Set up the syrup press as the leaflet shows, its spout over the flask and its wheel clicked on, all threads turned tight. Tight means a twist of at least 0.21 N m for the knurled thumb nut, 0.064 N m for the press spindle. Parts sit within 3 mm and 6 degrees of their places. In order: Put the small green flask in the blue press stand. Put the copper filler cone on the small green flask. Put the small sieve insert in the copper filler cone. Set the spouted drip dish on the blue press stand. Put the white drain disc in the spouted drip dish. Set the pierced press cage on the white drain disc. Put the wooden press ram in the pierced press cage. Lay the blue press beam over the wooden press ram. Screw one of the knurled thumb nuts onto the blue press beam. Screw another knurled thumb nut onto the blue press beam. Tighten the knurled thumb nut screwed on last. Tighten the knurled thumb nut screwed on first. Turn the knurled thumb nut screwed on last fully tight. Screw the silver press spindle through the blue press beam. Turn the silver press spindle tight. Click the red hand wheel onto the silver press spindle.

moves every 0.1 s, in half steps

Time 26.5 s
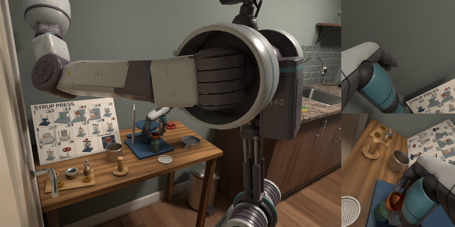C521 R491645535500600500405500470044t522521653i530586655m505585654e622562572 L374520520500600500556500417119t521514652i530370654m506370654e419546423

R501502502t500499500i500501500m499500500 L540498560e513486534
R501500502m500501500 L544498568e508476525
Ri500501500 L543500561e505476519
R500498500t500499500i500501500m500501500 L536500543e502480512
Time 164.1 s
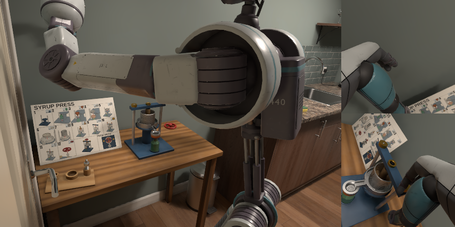C521 R508605563500600501403499522028t521522653i522588654m509554593e648539567 L385520534500600500556500417119t521514652i530370654m506370654e422540429

R452502501i499504500
R460502531i499506501
R477502550i498510501
R503502560i496513501
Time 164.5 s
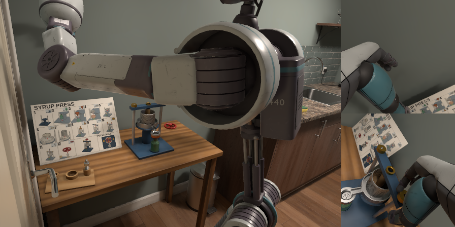C521 R501605567500600500402500521032t521523653i523597655m509554593e641548569 L384520533500600500556500417119t521514652i530370654m506370654e422540429

R527504561i496507500
R544504534i497498500
R549502503i499495500
R537498472i499494500
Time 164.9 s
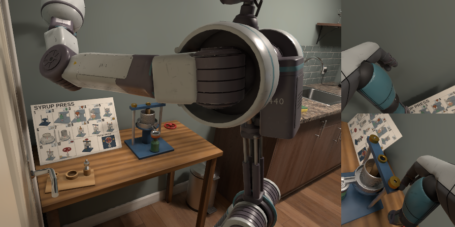C521 R510606573500600500403500522033t521522653i521599655m509554593e648540567 L385520535500600500556500417119t521514652i530370654m506370654e422540430

R518500453500500500500i499494500
R493502448i499495499
R470502455
R454502479i498502500
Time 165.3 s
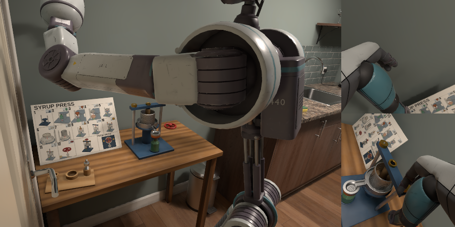C521 R508606563500600500402499522028t521522653i522588654m509554593e649540567 L384520534500600500556500417119t521514652i530370654m506370654e422540429

R450502503i498505500e453552516
R462502529i497507501e465536511
R477502550i497511501
R503502563i496513501
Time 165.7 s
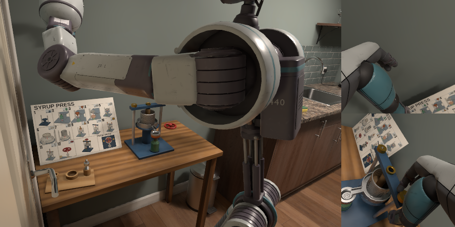C521 R501606567500600500402500520032t521523653i522597655m509554593e641548569 L384519533500600500556501417119t521514652i530370654m506370654e422540429

R527504564i496506500
R545506533i498498500
R548502502i499495500
R535498471i499495499
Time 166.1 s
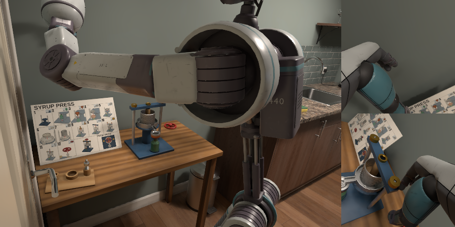C521 R510607573499600500402499522035t521522653i520602655m509554593e648540567 L385520535500600500556500417119t521514652i530370654m506370654e422540430

R521498456i499493499
R507500465i499492499
R498502478
R496502495
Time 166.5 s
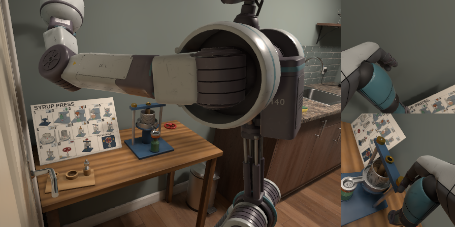C521 R511606567499600501403499522029t521522653i522590654m509554593e651536566 L384520534500600500556500417119t521514652i530370654m506370654e422540429

Ri498501500
hold
R489500491i498502500
R474498475i498503500
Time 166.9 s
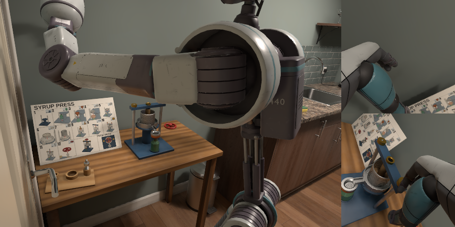C521 R511606567499600500402499522029t521523653i522590654m509554593e650537566 L384520534500600500556500417119t521514652i530370654m506370654e422540429

R458498475
R447498490i497506501
R453500516i497508501
R466500541i497511501
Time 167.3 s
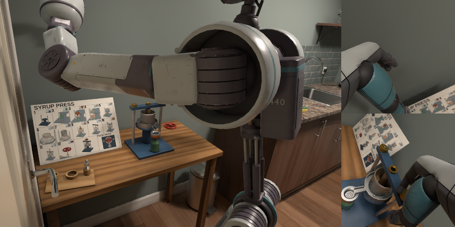C521 R502606564500600500402500521029t521523653i522590655m509554593e643547568 L384520534500600500556500417119t521514652i530370654m506370654e422540429

R491500555i497510500
R516500560i497505500
R536502537
R547502513500500500500i499497500
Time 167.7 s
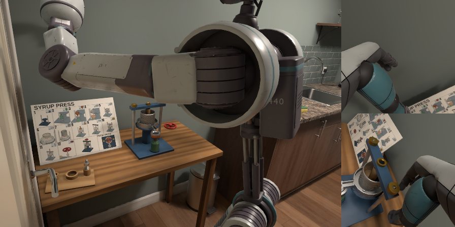C521 R505606573500600500402500522034t521523653i521600655m509554593e644545568 L384520535500600500556500417119t521514652i530370654m506370654e422540429

R541500484i500495499
R528500461i500493499
R505500449i500492499
R480502441i500495500
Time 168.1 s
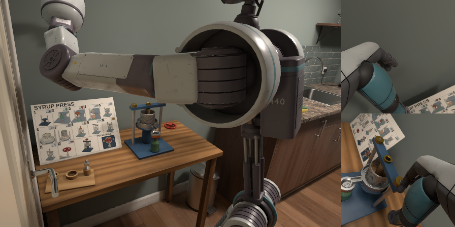C521 R511606567500600500403500523029t521522653i522589654m509554593e650537566 L385520535500600500556500417119t521514652i530370654m506370654e422540429

R459502461
R449502485i499504501
R453502516i498506501
R466500541i498509501
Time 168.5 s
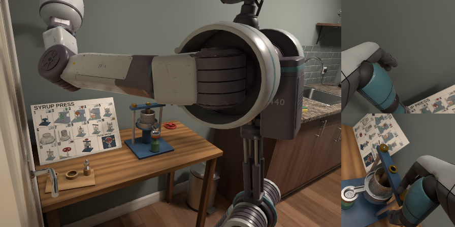C521 R502606564500600499402500521027t521523653i523587654m509554593e642548568 L384520534500600500556500417119t521514652i530370654m506370654e422540429

R483500543i497509500
R496500532i497506500
hold
Ri499499500
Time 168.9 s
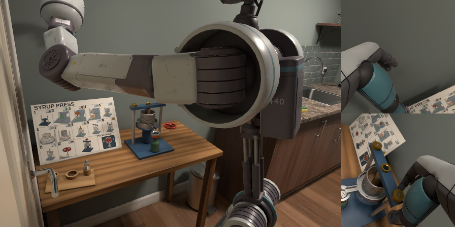C521 R501606569500600499402500521033t521523653i521598655m509554593e641550569 L384520535500600500556500417119t521514652i530370654m506370654e422540429

Ri499497500
R499500498i499496499
R496500501i499495499
R484498503i500494499
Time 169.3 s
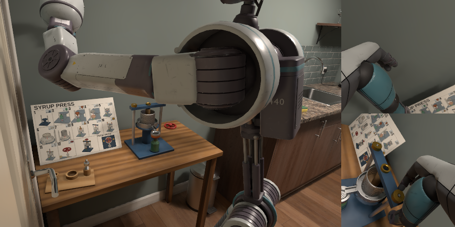C521 R500606569500600500402500521032t521522653i521596654m509554593e640550569 L384520534500600500556500417119t521514652i530370654m506370654e422540429

R474494506e474518509
R480496504
R490498501i500500501
hold
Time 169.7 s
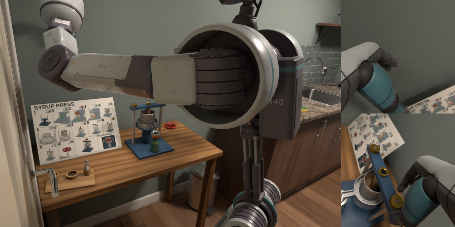C521 R496605570500600500402500521030t521522653i522593655m509554593e636553570 L384520534500600500556500417119t521514652i530370654m506370654e421540429

Ri500501500
hold
hold
R500502503
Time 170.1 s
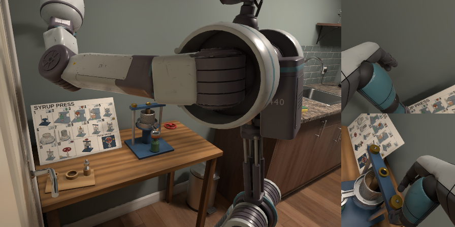C521 R497605570500600500402500521031t521522653i522593654m509554593e636553570 L384520534500600500556500417119t521514652i530370654m506370654e421540429

R501504502
R501506502
R501504502501500502500
R501504502
